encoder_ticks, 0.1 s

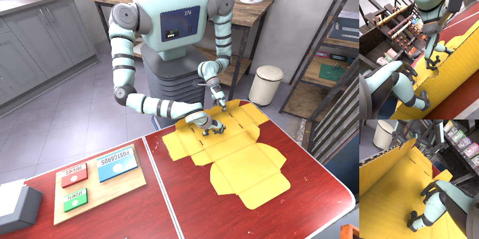R joints 51 30 -49 84 84 -65 -12, 504 -26 1, 1 0 -100, 25 97 1, 29, tips 13 11 91, 13 68 91, 5 37 63. L joints 15 14 -46 122 -7 -90 77, 427 50 57, 37 -1 -93, -93 1 -37, 26, tips 12 -13 90, 13 -68 91, 5 -37 63. Torso joints 185. Base. Camera 875 -333 636, -62 24 -75, 41 91 -5
2632,2387,1485,2998,3002,1308,1907,29,13,11,91,13,68,91,5,37,63,2214,2202,1528,3432,1964,1024,2926,26,12,-13,90,13,-68,91,5,-37,63,185,0,0,2048

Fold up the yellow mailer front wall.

2626,2379,1482,2977,3000,1317,1887,35,13,9,91,12,74,94,5,37,63,2191,2295,1509,3483,2007,1076,2907,27,13,-12,89,13,-68,92,5,-37,63,185,0,0,2048
